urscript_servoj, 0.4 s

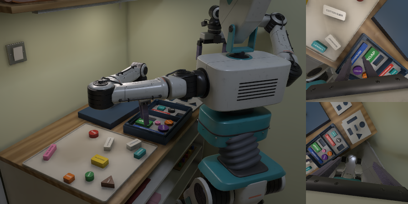R joints 124 24 -90 100 -57 97 -102, 367 -61 1094, 0 0 -100, 0 -100 0, 128. L joints 81 97 -81 142 94 -80 -48, 278 317 888, 8 -14 -99, 100 -3 8, 43. Torso joints 317. Base. Camera -824 678 1523, 85 -31 -42, -33 -94 2
servoj([2.1632, 0.4160, -1.5777, 1.7491, -0.9910, 1.6955, -1.7721]) # right
rq_move(0) # right
servoj([1.4148, 1.6953, -1.4137, 2.4772, 1.6327, -1.4020, -0.8298]) # left
rq_move(168) # left
set_torso([0.317])
set_base([0.000, 0.000, 0.0000])

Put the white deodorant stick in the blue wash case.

servoj([2.1637, 0.4150, -1.5781, 1.7483, -0.9918, 1.6960, -1.7721]) # right
servoj([1.4542, 2.0887, -1.5100, 2.4977, 1.7200, -1.3377, -0.9371]) # left
set_base([0.000, 0.000, 0.0003])
